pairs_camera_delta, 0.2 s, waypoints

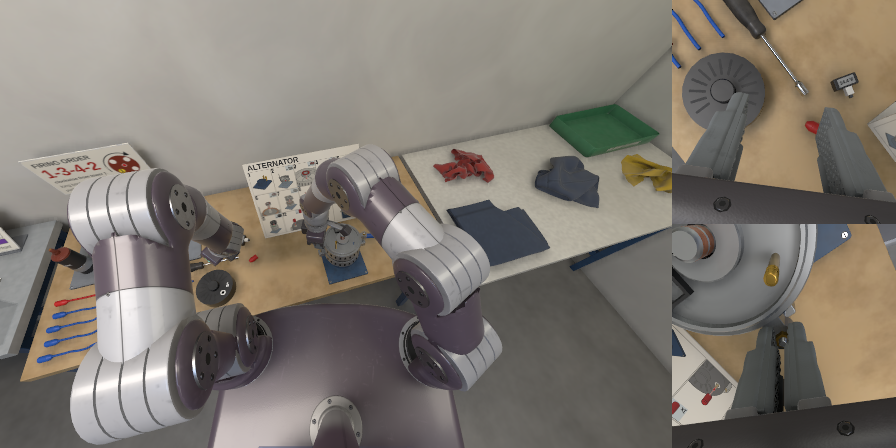R -56 64 823, -1 52 85, -13 84 -52, 9. L -344 77 731, -48 21 85, 51 -72 46, 52. Base. Head 0 58. Camera 882, 0 -53 -85

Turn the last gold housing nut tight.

R: position x=+1 y=+1 z=-1 rotation rx=-0.6 ry=+15.1 rz=+24.1 grip=-9 | L: position x=+0 y=+0 z=+0 | base forward=+0 left=+0 turn_left=+0.0
